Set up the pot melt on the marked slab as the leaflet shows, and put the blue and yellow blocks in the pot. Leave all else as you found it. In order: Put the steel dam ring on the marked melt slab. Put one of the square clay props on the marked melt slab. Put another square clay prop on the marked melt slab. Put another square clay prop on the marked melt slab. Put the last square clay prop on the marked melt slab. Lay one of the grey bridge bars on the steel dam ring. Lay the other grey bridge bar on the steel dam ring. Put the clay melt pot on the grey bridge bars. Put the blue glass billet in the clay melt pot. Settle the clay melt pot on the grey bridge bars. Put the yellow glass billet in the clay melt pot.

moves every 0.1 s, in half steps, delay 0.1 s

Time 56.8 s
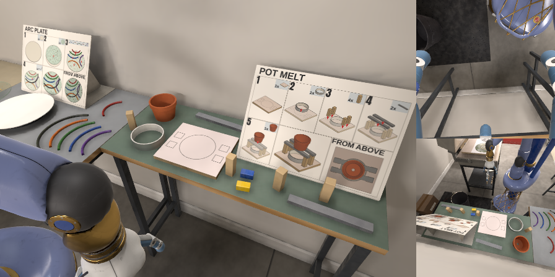C540 R463619298500600501451500587142t500418647i571541647m429541647e393516296

hold
B502500500
B507501500
B514501500
B521501500
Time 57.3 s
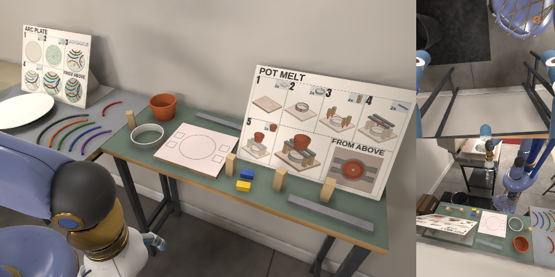C540 R465619299500600501451500587142t500418647i571541647m429541647e394516297

B527502500
B532503500
B537503500
B542503500
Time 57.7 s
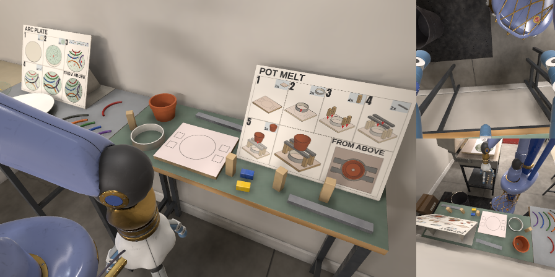C540 R475619306500600501451500587142t500418647i571541647m429541647e403516304

B544503500
B545504500
B546504500
B545503500
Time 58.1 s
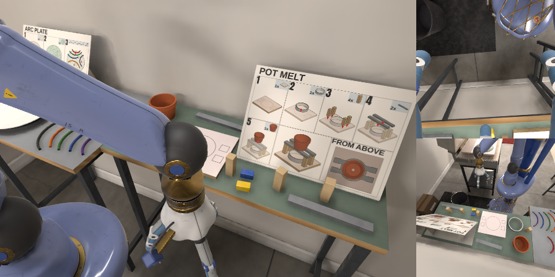C540 R492619317500600501451500587142t500418647i571541647m429541647e419516314

B544503500
B542502500
B538501500
B532502500
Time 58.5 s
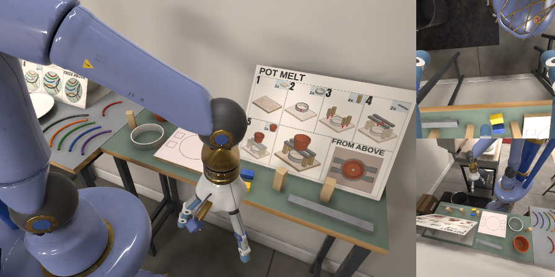C540 R506618328501600500450500587142t500418647i571541647m429541647e438516326

B526503500
B519502500
B513501500
hold
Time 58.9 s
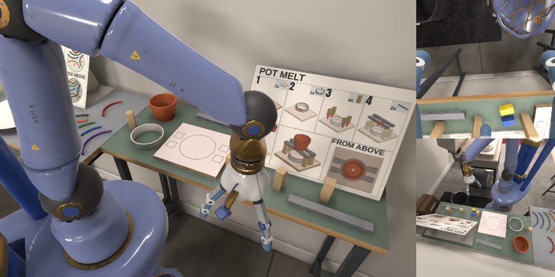C540 R516619334500600500451500587142t500418647i571541647m429541647e450516333

hold
hold
hold
hold
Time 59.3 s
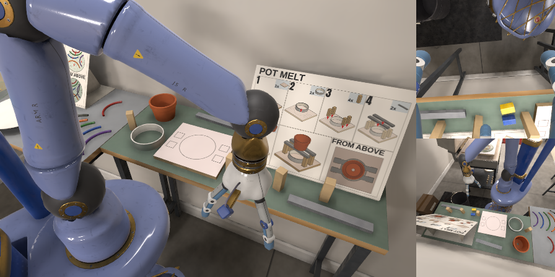C540 R516618334501600501451500587142t500418647i571541647m429541647e451516334

hold
R497490506t500502500i499499500m501499500
R489476520t500503501i496498502m504498502
R472476542500502500500t500512504i484491505m516491505
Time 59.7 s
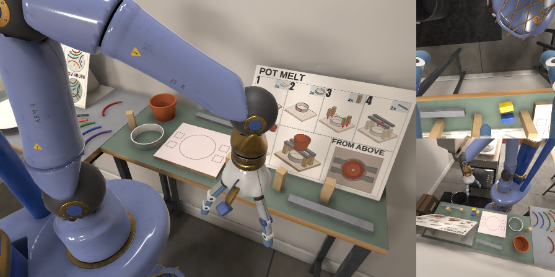C540 R515617335501600500451500587142t500419647i570540647m430540647e450516333

R456484564500504500500t500502501i497498501m503498501
R445496575501504501500t500510502i487493503m513493503
R442502581501506501500t500495497i507504496m493504496
R441506582501506501500t500502500i497498500m503498500
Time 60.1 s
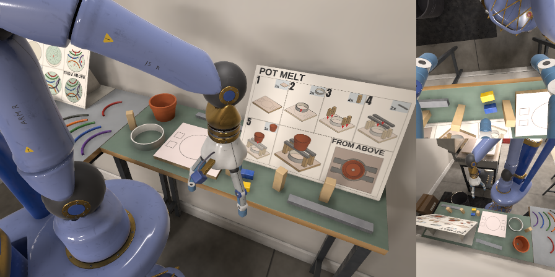C540 R504613350501600500453500588124t500428649i560534650m440534650e439515331

R441510582501506501500t500493497i509505496m491505496
R441512585501506501500
R441512585503506503500i506504498m494504498
R441512582503506503500
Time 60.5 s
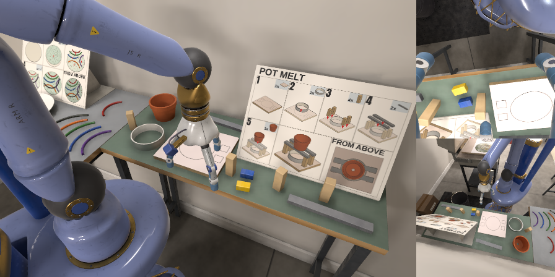C540 R490615368502600499458501591138t500422647i566538647m434538647e433515329

R441512582503508503500
R439512584503508503500
R441512585501506501500
R439512586501506501500
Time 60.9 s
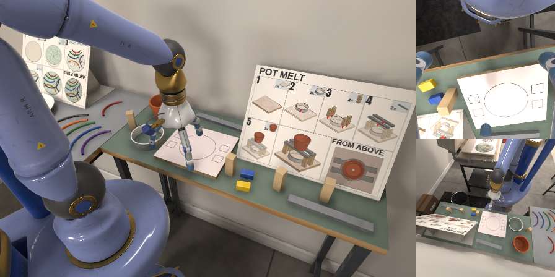C540 R476617387501600499463501593142t500421646i568540647m432540647e433515331

R439512584503508503500
R439512584503508503500
R439512584503506503500
R439514584503506503500
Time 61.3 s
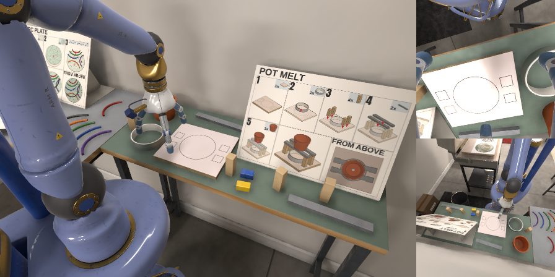C540 R462619405501600499468501595142t500421646i568540647m432540647e438515338

R439518584503506503500
R441524582503506503500
R442530581
R451544569501504501500
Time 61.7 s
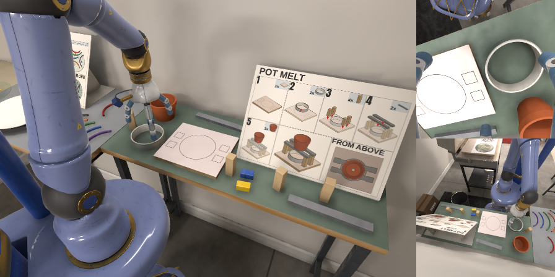C540 R449623423500600499472501596142t500421646i568540647m432540647e445518350

R460554554501504501500
R479552530
R494542511504502501500
R501526501
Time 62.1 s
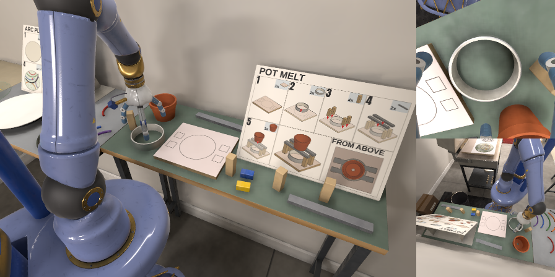C540 R441633433500600499474501597142t500421646i568540647m432540647e450523364

R504510499501500501500
R504502499
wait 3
R507502499
R508502497
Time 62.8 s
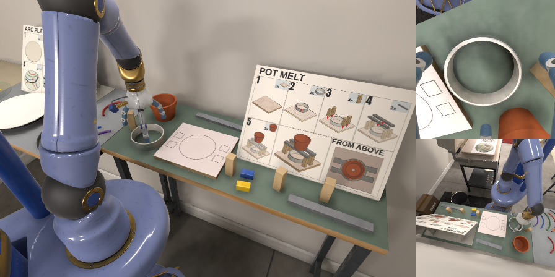C540 R441635433500600500475500597142t500421646i568540647m432540647e450524366

hold
hold
R504504499
R504518499
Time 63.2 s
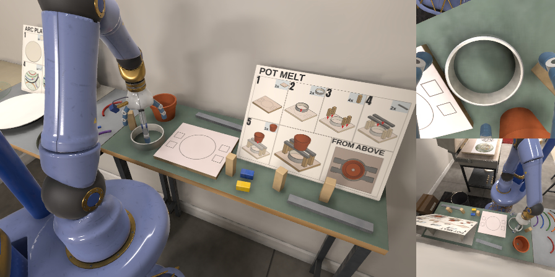C540 R441635433500600500475500597142t500421646i568540647m432540647e450524366

R504532496
R504540496
R503540497
R504532499
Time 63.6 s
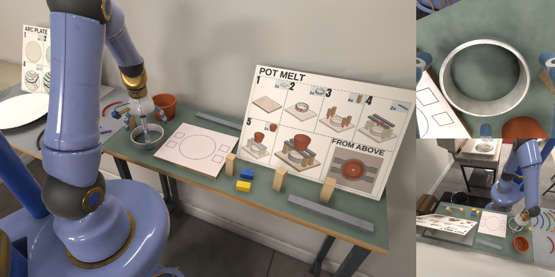C540 R442642433500600500475500597142t500421646i568540647m432540647e452525369

R504520499
R503510497
hold
R504502499
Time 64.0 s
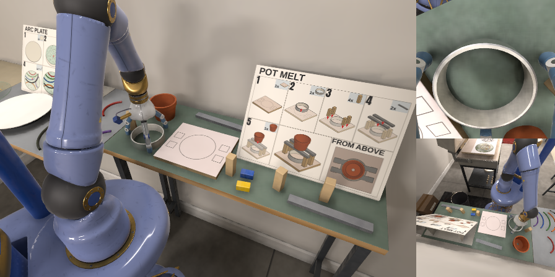C540 R441645433500600500475500597142t500421646i568540647m432540647e452527372

hold
Rt500505501i498498500m502498500
Rt500511501i493496500m507496500
Rt500513500i490494500m510494500
Ri490494500m510494500
Rt500505500i490494500m509494500
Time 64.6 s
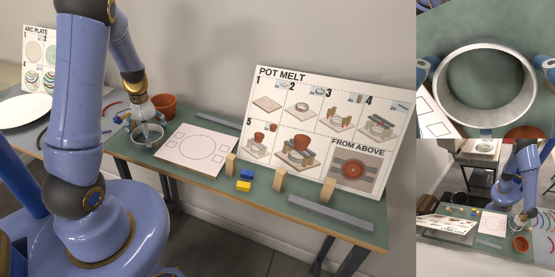C540 R442646433500600500475500597122t500433647i560535647m440535647e453527372

Rt500494501i499499501m501499501
Rt500501502i492495502m508496502
Rt500510502i482490502m518490502
Rt500515502i478488501m522488501
hold
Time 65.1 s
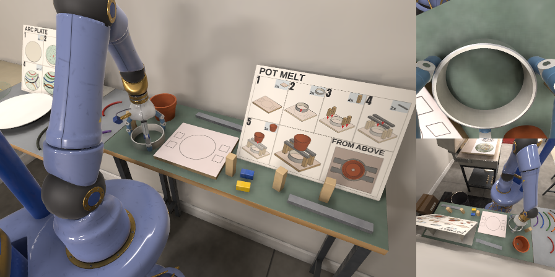C540 R442645433500600500475500597115t500433648i556532648m444532648e452527372

R504500499
R504488499i479489500m521489500
R507472499
R520458494
R540452489
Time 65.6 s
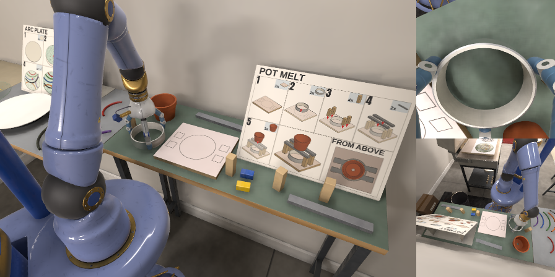C540 R442642433500600500475500597114t500433648i556531648m444531648e452526370

R566460479
R586472473
R598482470
R602488469
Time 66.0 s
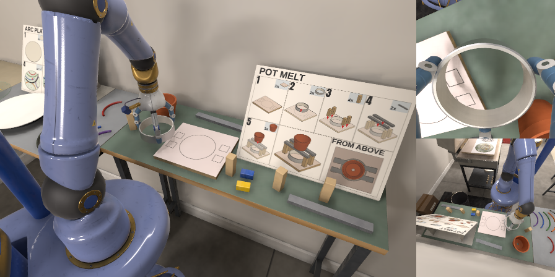C540 R454633429500600500475499597114t500433648i556531648m444531648e453522361

R599494469
R599500469
R592510473
R578518476
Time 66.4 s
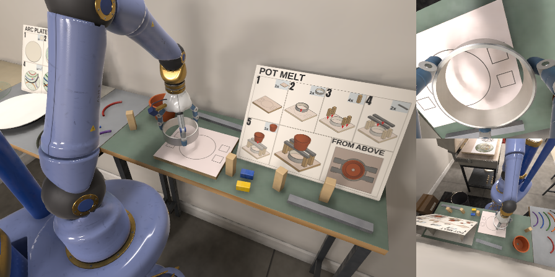C540 R476632422499600500475499597114t500433648i556531648m444531648e459522357

R549528484
R524532493
R508520497
hold
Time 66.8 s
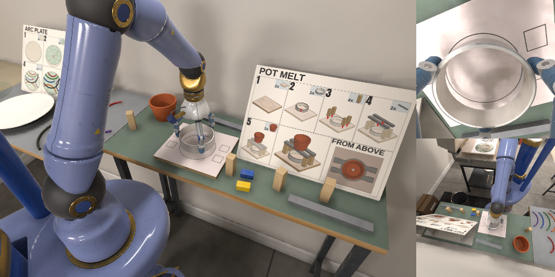C540 R487637419499600500475500597114t500433648i556531648m444531648e465525358

R503502497
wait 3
R501502499
hold
hold
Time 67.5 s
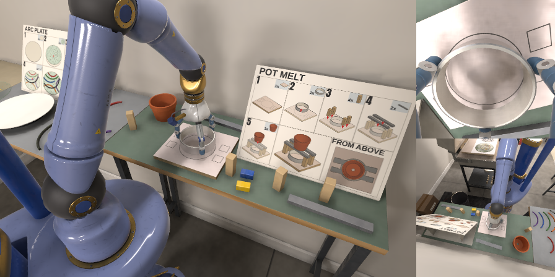C540 R487638419500600500475500597114t500433648i556531648m444531648e465525359

hold
R501512499
R501520499
R501520499
R503516497
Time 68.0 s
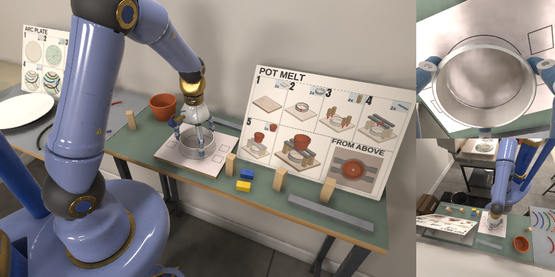C540 R487640419500600500475500597114t500433648i556531648m444531648e466525359

R504510499
hold
hold
R503504500t500510501i484492501m516493501
Rt500503501i495497501m505498501
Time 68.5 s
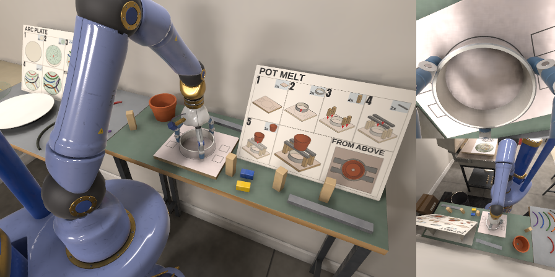C540 R487642419500600500475500597114t500433648i556531648m444531648e466526360

Rt500499500i501500500m499500500
Rt500499500i501501500m499501500
Rt500499500i501501500m499501500
R504502499t500498500i502501500m498501500
R504488499t500494500i505503500m495503500
R504472499t500494499i506504499m494504499
R503466497t500497499i505504499m495504499
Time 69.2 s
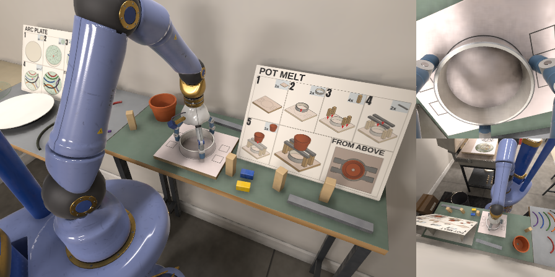C540 R487640419500600500475500597125t500427648i561534648m439534648e466526360

R503470500
R503484500
R504498499i501501500
Rm499501500
